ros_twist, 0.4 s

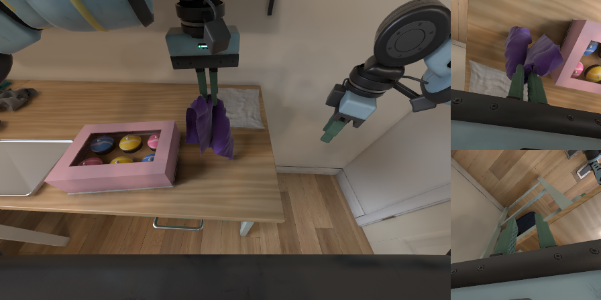R 475 -263 125, 1 1 -100, -87 50 -1, 30. L 494 34 212, -1 -1 -100, -8 100 -1, 8. Base. Head 0 52. Camera 203 0 402, 62 0 -79, 0 -100 0

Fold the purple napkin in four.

right_twist: {linear: {x: 0.000, y: 0.000, z: 0.000}, angular: {x: 0.00, y: 0.00, z: 0.00}}
right_gripper: {position: 0.030}
left_twist: {linear: {x: -0.012, y: -0.021, z: -0.020}, angular: {x: -0.01, y: 0.00, z: 0.35}}
left_gripper: {position: 0.002}
cmd_vel: {linear: {x: 0.000, y: 0.000}, angular: {z: 0.000}}
head: {pan: 0.00, tilt: 0.00}
